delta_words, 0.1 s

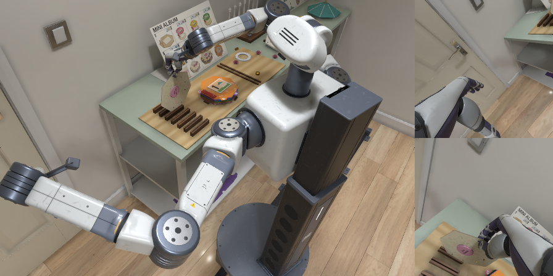R -123 714 1035, -8 99 7, -77 -10 63, 0, tips 15 43 123, 23 53 125, 6 53 125, -10 41 57, -21 41 51. L -410 703 447, 0 100 0, 58 0 -81, 96, tips 15 12 123, 21 -106 124, 4 -106 125, -13 -107 122, -28 -104 102. Base. Camera 925, 1 72 69, 100 -1 0

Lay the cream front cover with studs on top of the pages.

R right 28 up 29 away 35 tipaway 0 open 1t509547464i493474485m497474482r500501499l500500500 L right 0 B500500500
